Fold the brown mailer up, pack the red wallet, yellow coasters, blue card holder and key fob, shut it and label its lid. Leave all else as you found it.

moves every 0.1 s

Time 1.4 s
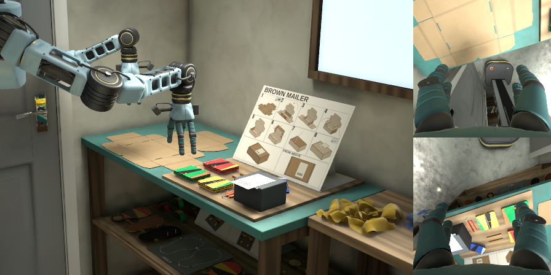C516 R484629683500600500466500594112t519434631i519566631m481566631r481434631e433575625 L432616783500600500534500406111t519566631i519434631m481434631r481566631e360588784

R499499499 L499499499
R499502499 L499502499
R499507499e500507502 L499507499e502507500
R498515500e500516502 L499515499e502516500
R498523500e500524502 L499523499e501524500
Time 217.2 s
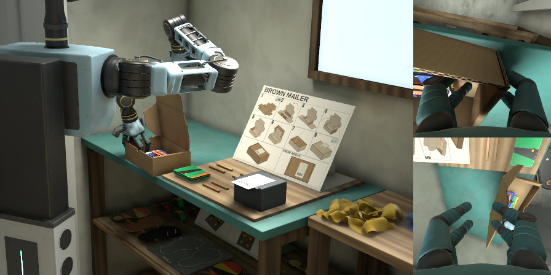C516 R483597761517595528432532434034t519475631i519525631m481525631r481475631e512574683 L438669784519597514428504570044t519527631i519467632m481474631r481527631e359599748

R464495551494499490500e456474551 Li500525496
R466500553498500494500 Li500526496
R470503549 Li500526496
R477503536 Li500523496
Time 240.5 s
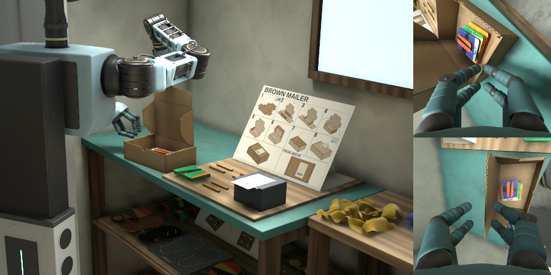C516 R470599782523594525436534432034t518475631i519525631m481524631r481476631e492569703 L434652793568572484430570517003t518510631i519490631m481490631r481510631e344605747

R501530498i500496499m500496499r500504499 L502513497
R500524497t500507498i500489497m500489497r500511497 L501512498
R499514496t500504501i500497501m500497501r500504501 L500512499
R497506496501500500500t500503500i500498501m500498501 L500510499
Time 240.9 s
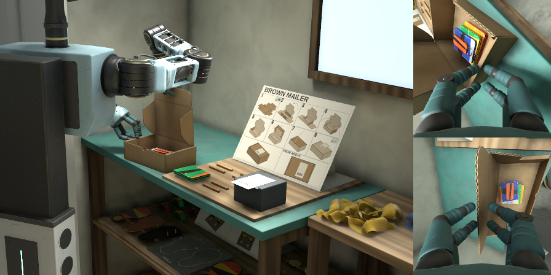C516 R470609782523594525436534432018t518482630i519516629m481516629r481485629e493572702 L435657793568572484430570517007t518510631i519487631m481490631r481510631e345605746

R497502497t500502501i500499502m500499502r500501502
R498502498501500499500t500504501i500497501m500497501r500503501 Li500505499
R499502498t500504500i500496500m500496500r500503500 L502507499i500507499
Rt500503499i500496499m500495499r500506498 Li500509499
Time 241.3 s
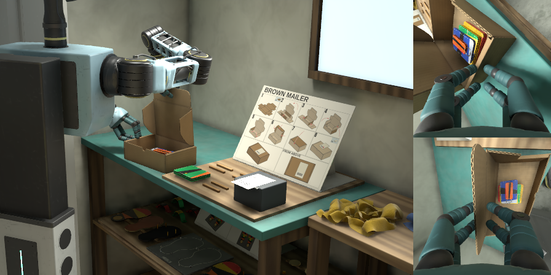C516 R469609781524593526436536432013t518486631i519515631m481514631r481486631e494573702 L434657793568571483431570516010t518510631i519484631m481490631r481510631e346606746

R500501498t500507497i500488496m500488496r500512495 Li500510499
Rt500502499i500497499m500497499r500504499 Li500511499
Rt500504499i500495498m500495498r500506498 Li500513498
Rt500507497i500490495m500490495r500511495 Li500514497
